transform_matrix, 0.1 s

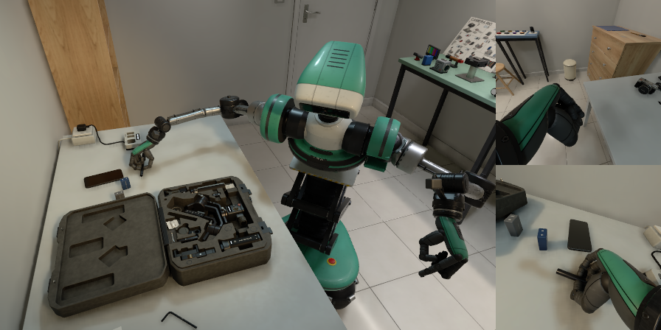R 399 -699 741, 29 21 -93, 57 -82 -1, 1, tips 18 35 106, 19 57 107, 6 44 65, -10 40 58, -21 40 53. L 624 375 981, 47 -39 -79, -64 -77 0, 0, tips 21 -44 80, 17 -48 124, 6 -44 74, -10 -41 66, -22 -39 59. Base. Camera 1235 215 1615, -73 -35 -58, -45 89 2
right matrix: 0.770 0.567 0.293 0.399 0.525 -0.824 0.215 -0.699 0.363 -0.012 -0.932 0.741; gripper: 0.001; thumb: 0.018 0.035 0.106; index: 0.019 0.057 0.107; middle: 0.006 0.044 0.065; ring: -0.010 0.040 0.058; little: -0.021 0.040 0.053
left matrix: 0.607 -0.640 0.472 0.624 -0.503 -0.769 -0.395 0.375 0.615 0.002 -0.788 0.981; gripper: 0.000; thumb: 0.021 -0.044 0.080; index: 0.017 -0.048 0.124; middle: 0.006 -0.044 0.074; ring: -0.010 -0.041 0.066; little: -0.022 -0.039 0.059
base: 0.000 0.000 0.000

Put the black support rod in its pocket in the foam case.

right matrix: 0.770 0.567 0.293 0.399 0.525 -0.823 0.215 -0.699 0.363 -0.011 -0.932 0.750; gripper: 0.000; thumb: 0.018 0.038 0.104; index: 0.020 0.052 0.106; middle: 0.006 0.045 0.064; ring: -0.009 0.040 0.058; little: -0.021 0.041 0.052
left ring: -0.010 -0.041 0.067
